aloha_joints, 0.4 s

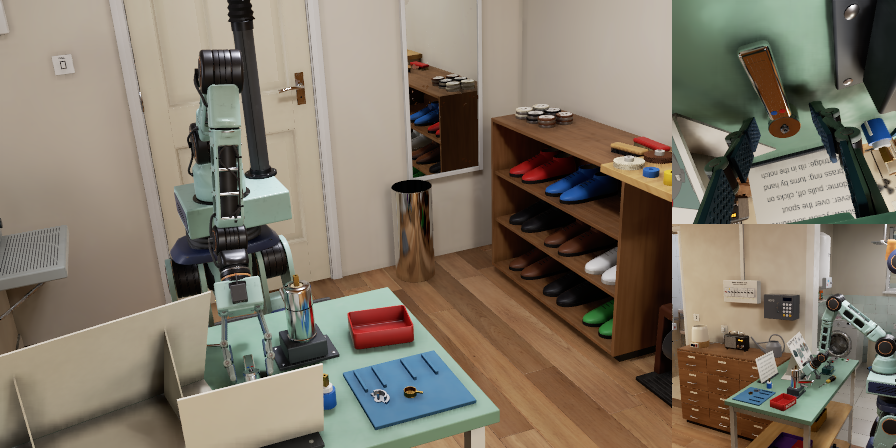R joints 1 48 -8 125 -6 -34 10, 583 -81 28, 66 -9 -74, 13 99 0, 60. Torso joints 442. Base. Camera 1865 -289 838, -88 29 -37, 34 94 -8
[0.013, 0.829, -0.147, 2.174, -0.113, -0.595, 0.178, 0.43, 0.442, 0.000, 0.000, 0.000]

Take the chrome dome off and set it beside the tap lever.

[0.014, 0.786, -0.147, 2.190, -0.119, -0.570, 0.178, 0.43, 0.442, 0.000, 0.000, 0.000]
